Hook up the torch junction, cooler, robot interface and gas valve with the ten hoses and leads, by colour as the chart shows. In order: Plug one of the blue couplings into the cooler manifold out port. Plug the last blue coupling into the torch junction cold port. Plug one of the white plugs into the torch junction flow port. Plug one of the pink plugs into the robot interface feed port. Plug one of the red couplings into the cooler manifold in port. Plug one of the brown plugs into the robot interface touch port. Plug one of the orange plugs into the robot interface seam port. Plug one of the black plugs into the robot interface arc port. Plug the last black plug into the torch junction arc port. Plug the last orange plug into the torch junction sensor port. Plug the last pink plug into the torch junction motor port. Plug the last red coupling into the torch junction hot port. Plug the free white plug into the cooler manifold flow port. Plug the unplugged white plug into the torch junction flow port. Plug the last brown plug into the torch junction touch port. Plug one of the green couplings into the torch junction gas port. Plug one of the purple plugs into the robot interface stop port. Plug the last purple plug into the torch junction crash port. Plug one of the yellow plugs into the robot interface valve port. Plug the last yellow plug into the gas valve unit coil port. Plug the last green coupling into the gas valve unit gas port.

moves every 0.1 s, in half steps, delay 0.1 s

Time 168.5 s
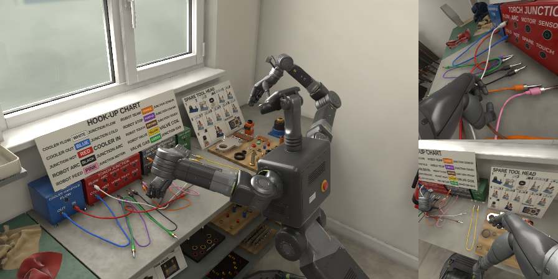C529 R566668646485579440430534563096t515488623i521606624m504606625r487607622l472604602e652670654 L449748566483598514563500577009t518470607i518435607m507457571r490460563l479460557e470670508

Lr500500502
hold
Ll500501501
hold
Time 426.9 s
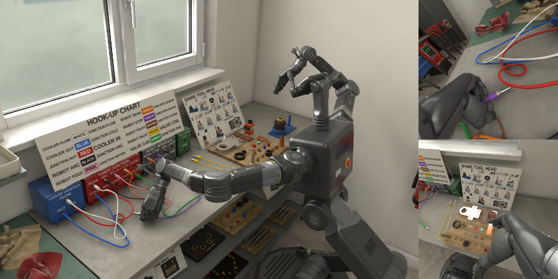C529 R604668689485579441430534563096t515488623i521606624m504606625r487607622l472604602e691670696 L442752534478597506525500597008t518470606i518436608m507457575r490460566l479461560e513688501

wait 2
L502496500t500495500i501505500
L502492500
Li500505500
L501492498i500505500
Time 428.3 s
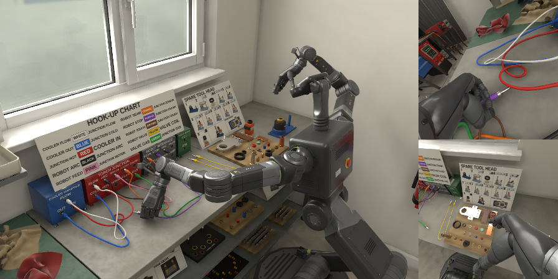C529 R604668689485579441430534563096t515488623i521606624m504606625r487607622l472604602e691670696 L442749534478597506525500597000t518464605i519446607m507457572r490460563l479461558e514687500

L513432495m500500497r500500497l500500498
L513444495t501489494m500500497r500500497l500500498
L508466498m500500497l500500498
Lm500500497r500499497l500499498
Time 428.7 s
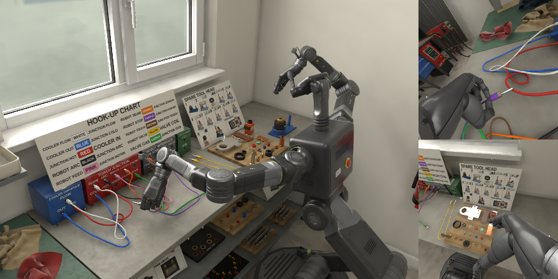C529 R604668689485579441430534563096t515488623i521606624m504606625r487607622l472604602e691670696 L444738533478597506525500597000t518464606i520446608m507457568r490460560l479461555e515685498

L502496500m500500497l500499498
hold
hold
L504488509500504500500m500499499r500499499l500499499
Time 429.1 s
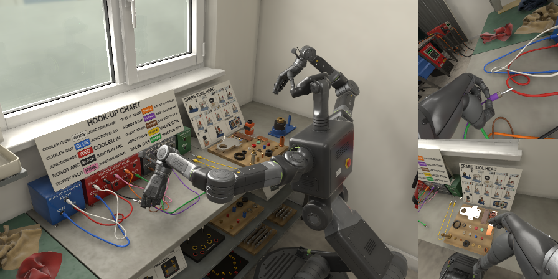C529 R604668689485579441430534563096t515488623i521606624m504606625r487607622l472604602e691670696 L445736533478597506525500597000t518464606i520446608m507457564r490459557l478459552e516685497

L509476522500508500500
L514460542500514500500
L516448560500518500500m500499499r499498499
L513442581500524498500e485472532
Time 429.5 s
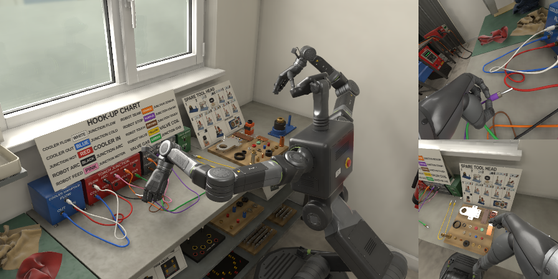C529 R604668689485579441430534563096t515488623i521606624m504606625r487607622l472604602e691670696 L446731538479597507531500595000t518464606i520446608m507456563r490458556l478458551e515684498

L507446597500528498500e479464548
L498462612499530496500
L487480616499528496500
L478498614497526497500
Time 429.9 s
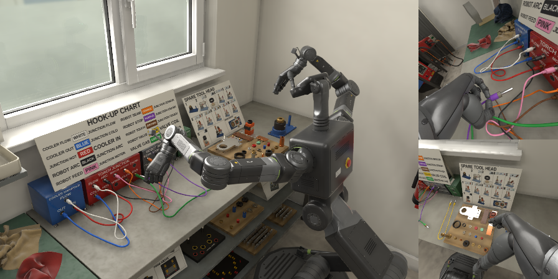C529 R604668689485579441430534563096t515488623i521606624m504606625r487607622l472604602e691670696 L447722558482598510548500587000t518464606i520446608m507455562r490457556l478458551e511678507

L472510605497522497500t502488493i502512491
L470522588499516496500t502485491i502514489
L471528567500510498500t502482489i503517487
L473530543500504500500t503479486i505520485
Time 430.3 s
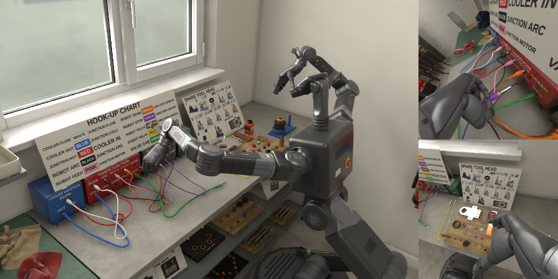C529 R604668689485579441430534563096t515488623i521606624m504606625r487607622l472604602e691670696 L442725576486599510559500581000t518464606i519446608m507455562r490457556l478458551e506676525

L475528526500500502500t503477484i505521483
L482522512
L489514507500498502500t502480488i504518487m500500499r500499499l500499499
L495504503t501485491i503515490m500499498
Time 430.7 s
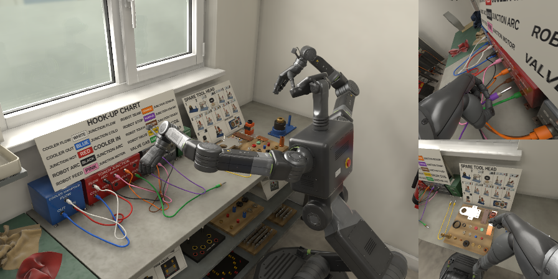C529 R604668689485579441430534563096t515488623i521606624m504606625r487607622l472604602e691670696 L437731583487599510560500580000t518463606i519447608m507455562r490457556l478458551e505679533

Lt501487493i502513492m500500499
L500500500i503513492
Lm500500501
hold
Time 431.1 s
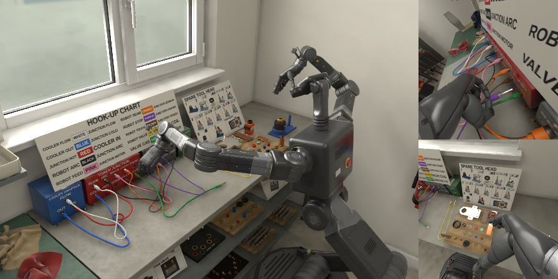C529 R604668689485579441430534563096t515488623i521606624m504606625r487607622l472604602e691670696 L436732584486598510560500580000t517463606i519447608m507455561r490456555l478457550e505679535

hold
L499496502
L493494506
L488494509502500501500
L486494512
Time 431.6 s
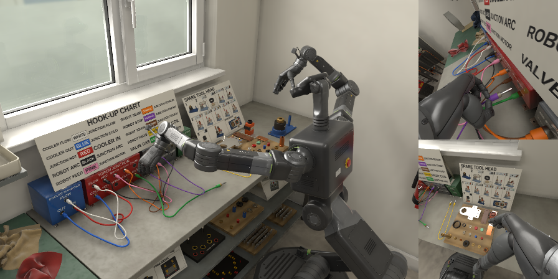C529 R604668689485579441430534563096t515488623i521606624m504606625r487607622l472604602e691670696 L436731584486598510560500580000t517463606i519447609m507454562r490456555l478457550e505679536

L488494511500500502500
L490494511
L489496507
L490498509
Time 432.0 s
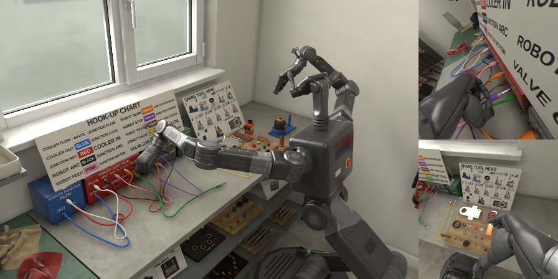C529 R604668689485579441430534563096t515488623i521606624m504606625r487607622l472604602e691670696 L433731587485598511559500580000t517463607i519446609m507454562r490456555l478457550e505679539

L491498506
L493498504
hold
hold
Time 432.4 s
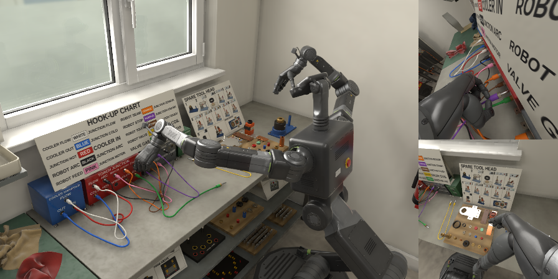C529 R604668689485579441430534563096t515488623i521606624m504606625r487607622l472604602e691670696 L431731588485598511560500580000t517463606i519446609m507454562r490456555l478457550e505680542

hold
L496498501502498501500
L493500504
L490498509503500503500t502485491i503515489m500501501r500501501l501501501
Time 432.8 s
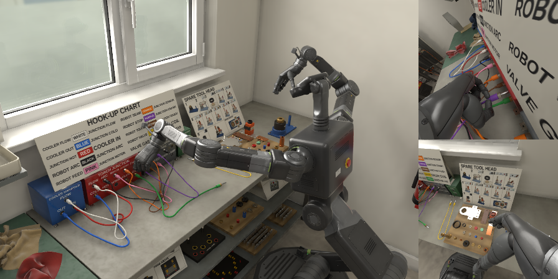C529 R604668689485579441430534563096t515488623i521606624m504606625r487607622l472604602e691670696 L430731588485598512559500581000t517463606i519446609m507454562r490456555l478457550e505680543

L490498511t503482489i504517487
L489496513t504480487i505519485
L489496513t504478485i505521483
L487496513t505476483i506523480
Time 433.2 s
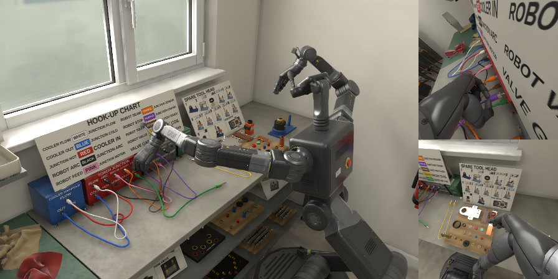C529 R604668689485579441430534563096t515488623i521606624m504606625r487607622l472604602e691670696 L429731590484598512559500581000t516463606i519446609m507455563r490457556l478458551e505680545

L487496513t505474481i506525478
L487496513
hold
L490498511502500501500t506473480i507526477
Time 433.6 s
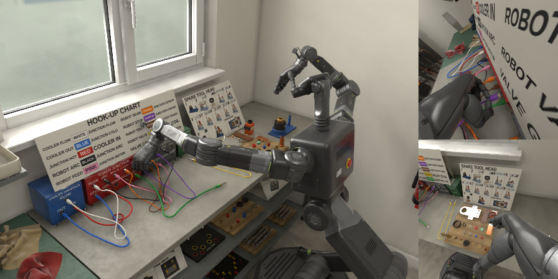C529 R605668689485579441430534563096t515488623i521606624m504606625r487607622l472604602e691670696 L428731591484598512559500581000t516462607i519446610m507455563r490457556l478458551e505681548

hold
hold
hold
L493498504
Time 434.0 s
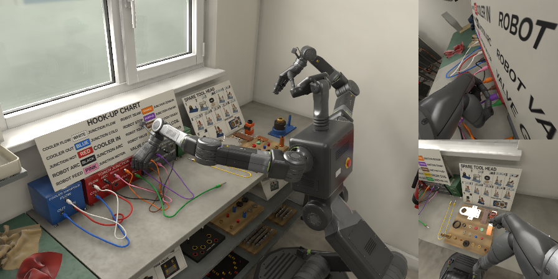C529 R604668689485579441430534563096t515488623i521606624m504606625r487607622l472604602e691670696 L427731592483598513559500581000t516461607i518445610m507455563r490457556l478458551e505681548

L487498505
L487498507
hold
L490500502
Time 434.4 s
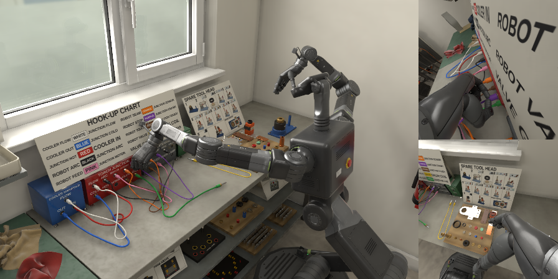C529 R605668689485579441430534563096t515488623i521606624m504606625r487607622l472604602e691670696 L427731592483598513559500581000t516461607i518445610m507455563r490457556l478458551e505681550

L494500499
L499500496
L502500493
L502498493
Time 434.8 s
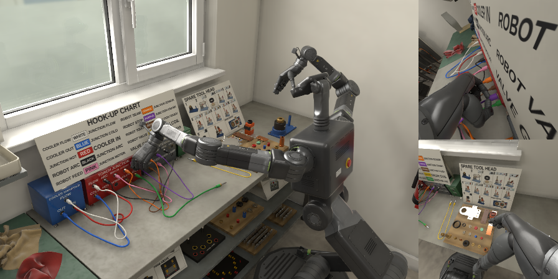C529 R605668689485579441430534563096t515488623i521606624m504606625r487607622l472604602e691670696 L427731592483598513559500581000t516461606i518446610m507455563r490457556l478458551e505681549

hold
hold
L500498498500500500500
L498498500t504481487i505520483m500500503r500501502l500501501
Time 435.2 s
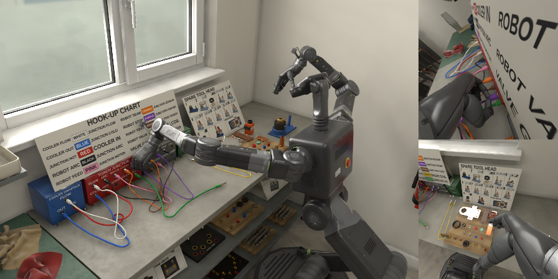C529 R604668689485579440431534563096t515488623i521606624m504606625r487607622l472604602e691670696 L427731592483598513559499580000t517461607i518446610m507455563r490457556l478458551e505681548

Lt502495495i502504493m500502507r500501503l501502505
Lt501507499i499492497m500500507r500502508
Lt501509500i499490498m499500506r500501505l501501507
Lt501510502i498490500m499500506l500501504
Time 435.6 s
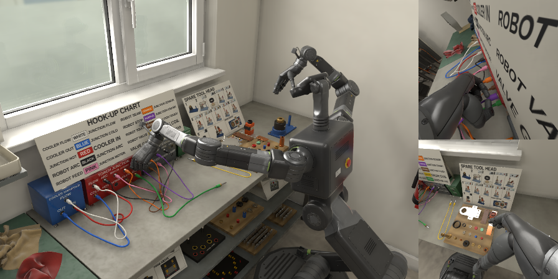C529 R604668689485579441430534563096t515488623i521606624m504606625r487607622l472604602e691670696 L427731592483598513559500581000t517464605i519442607m507456569r490459561l479460556e505681548

L502488500t501508502i499496501m500500502r500500502
L506476499t501503501m500500502r500500502l500500501
L516462490t500499500m500500501r500500502
L531452482t500497500i500501500r500500502
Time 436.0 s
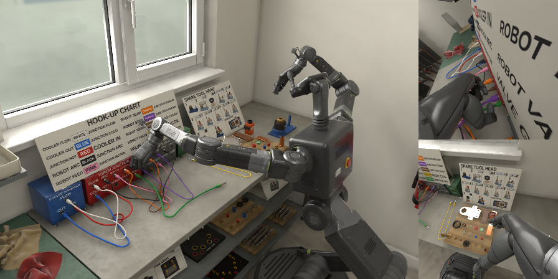C529 R604668689485579440430534563096t515488623i521606624m504606625r487607622l472604602e691670696 L427728592483598513559500580011t518472607i518436608m506456573r490459564l478461559e505680548

L554452485500498500500
L574458499500496500500
L590474524500496500500
L602486548500496500500
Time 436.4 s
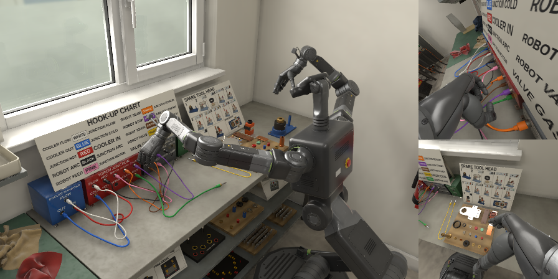C529 R604668689485579441430534563096t515488623i521606624m504606625r487607622l472604602e691670696 L438720591482598513558500581008t518470607i518436608m506457574r490460566l479461559e505675540

L608498571500496498500
L611502584500496498500e506482552
L610506589500496498500e514464567
L610504589500496500500e523444579
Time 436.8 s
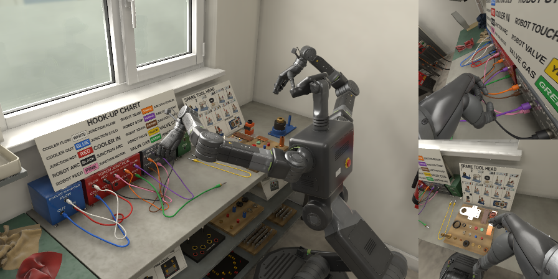C529 R604668689485579441430534563096t515488623i521606624m504606625r487607622l472604602e691670696 L458720604482597512556500583008t518470607i518436608m506457574r490460566l479461559e506673543

L608504589500494500500e527450588
Re500500500 L608506589e537456594
L605508586500496498500e538470590
L602510581501496498500e544472590
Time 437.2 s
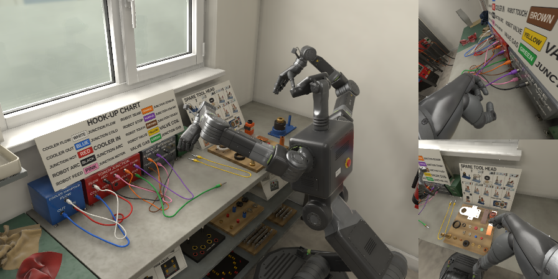C529 R605668689485579441430534563096t515488623i521606624m504606625r487607622l472604602e691670696 L479721622481597512553500585008t518470607i518436608m506457574r490460566l479461559e511663559

L593512570502496500500e542482580
L576514558500496500500
L553512539
L534514521
